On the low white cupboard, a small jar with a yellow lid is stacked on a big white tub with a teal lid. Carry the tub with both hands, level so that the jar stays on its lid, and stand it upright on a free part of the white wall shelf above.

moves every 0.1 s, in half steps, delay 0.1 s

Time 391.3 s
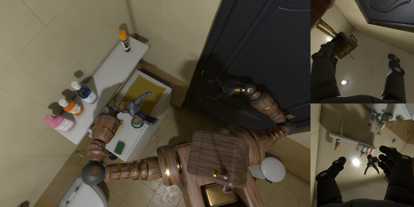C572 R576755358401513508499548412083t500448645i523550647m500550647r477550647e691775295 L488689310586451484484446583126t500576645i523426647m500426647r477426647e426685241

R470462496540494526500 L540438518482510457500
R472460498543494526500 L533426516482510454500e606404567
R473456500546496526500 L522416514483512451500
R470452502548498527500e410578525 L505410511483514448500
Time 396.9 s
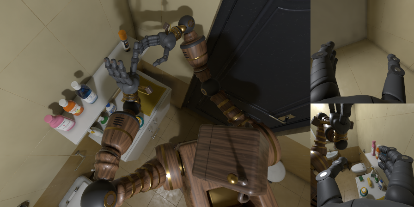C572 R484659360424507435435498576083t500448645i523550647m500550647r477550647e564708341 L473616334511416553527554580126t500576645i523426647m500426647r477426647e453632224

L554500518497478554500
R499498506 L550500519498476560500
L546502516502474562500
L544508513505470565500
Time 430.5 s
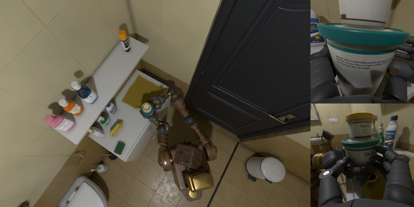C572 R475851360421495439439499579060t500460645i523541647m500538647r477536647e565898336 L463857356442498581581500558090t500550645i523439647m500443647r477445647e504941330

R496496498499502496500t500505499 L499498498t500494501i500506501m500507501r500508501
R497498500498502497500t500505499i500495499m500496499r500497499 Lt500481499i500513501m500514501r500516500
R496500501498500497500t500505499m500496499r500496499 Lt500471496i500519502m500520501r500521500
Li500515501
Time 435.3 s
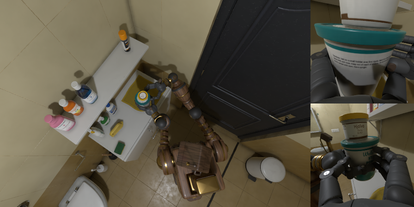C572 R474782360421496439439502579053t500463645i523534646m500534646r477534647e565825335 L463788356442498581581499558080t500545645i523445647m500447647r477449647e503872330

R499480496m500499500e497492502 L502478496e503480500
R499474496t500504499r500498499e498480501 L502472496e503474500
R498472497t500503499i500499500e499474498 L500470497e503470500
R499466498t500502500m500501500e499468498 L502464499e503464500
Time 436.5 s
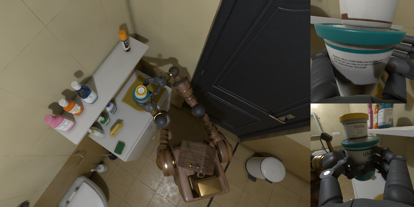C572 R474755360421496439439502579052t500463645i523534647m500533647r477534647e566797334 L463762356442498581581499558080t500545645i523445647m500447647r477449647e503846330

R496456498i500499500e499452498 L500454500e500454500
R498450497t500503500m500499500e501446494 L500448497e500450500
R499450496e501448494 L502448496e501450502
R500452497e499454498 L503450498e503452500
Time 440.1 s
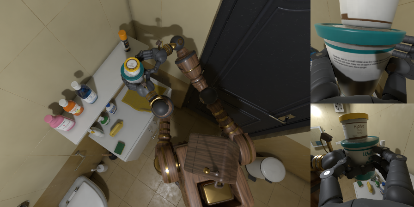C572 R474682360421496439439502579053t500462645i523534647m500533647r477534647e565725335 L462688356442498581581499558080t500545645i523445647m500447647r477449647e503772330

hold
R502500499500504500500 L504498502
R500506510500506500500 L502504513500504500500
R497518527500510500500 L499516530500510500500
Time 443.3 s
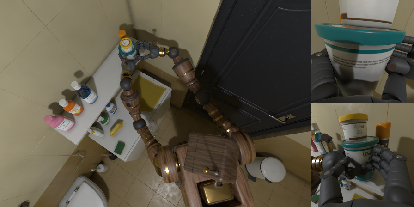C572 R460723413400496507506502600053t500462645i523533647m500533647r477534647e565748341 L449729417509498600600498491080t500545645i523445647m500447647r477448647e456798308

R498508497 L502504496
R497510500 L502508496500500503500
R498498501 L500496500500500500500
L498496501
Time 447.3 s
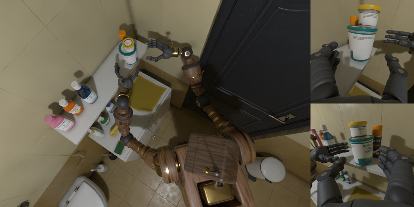C572 R480721411400496507507503600082t500449645i523549647m500549646r477549647e570771343 L446728387509498600600500491118t500568645i523433647m500433646r477433646e433801283

L502496499
hold
hold
hold
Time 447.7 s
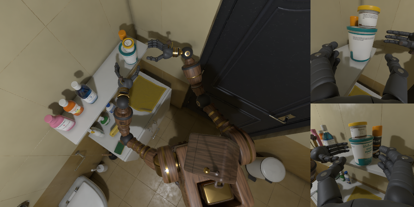C572 R481721411400496507507503600082t500449645i523549647m500549646r477549647e570771343 L446728387509498600600500491118t500568645i523433647m500433646r477433646e433801283

hold
hold
R503498500 L503500500
R504500502
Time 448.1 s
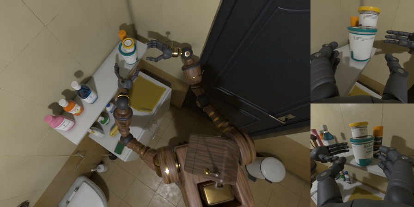C572 R480721411400496507507502600082t500449645i523549647m500549646r477549647e570771343 L446727386509498600600500491118t500568645i523433647m500433646r477433646e433801283

L502500503
hold
hold
hold
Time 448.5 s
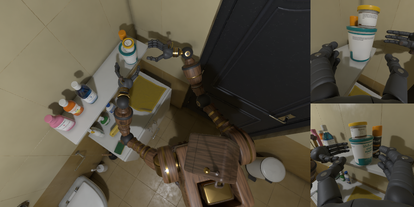C572 R481721411400496507507503600082t500449645i523549647m500549646r477549647e570772343 L446728387509498600600500491118t500568645i523433647m500433646r477433646e434801283

hold
hold
hold
hold
R498498497
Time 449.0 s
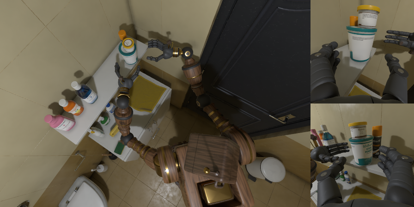C572 R481721411400496507507503600082t500449645i523549647m500549646r477549647e570772343 L446728387509498600600500491118t500568645i523433647m500433646r477433646e434801284

hold
L499498496
R502498499 L500498497
R500500500 L499500498
R498500501 L498500501
hold
hold
hold
hold
hold
L503500500
hold
R503498498
hold
R503500500 L501498502
hold
L501500502
hold
hold
hold
L498500497
hold
hold
R500498500 L502498499
R500498500
hold
hold
hold
hold
R500498497 L500498497
R497500500 L497500500
hold
hold
hold
hold
hold
R503500500
hold
L502498499
R502496496
L502498499
L501500502
L501500502
hold
hold
hold
hold
hold
R499500498
hold
hold
hold
hold
hold
hold
hold
R499498498
hold
hold
hold
R500498497
hold
R503500500 L503498500
hold
hold
hold
hold
hold
hold
hold
R502498499 L503500500
hold
R501500502
hold
hold
hold
hold
hold
hold
hold
hold
hold
hold
R499498496 L499496496
R496498498 L497498495
L496500498
hold
hold
hold
hold
R500500497
R502498496 L502498499
hold
L504500502
hold
hold
hold
hold
hold
hold
hold
R499500498 L499498498
hold
hold
hold
hold
hold
hold
hold
hold
hold
L502498496
R500498497
hold
R498500501
hold
L500498497
hold
L502498499
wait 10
R500498497
hold
hold
L502500503
hold
hold
hold
R500498497
done
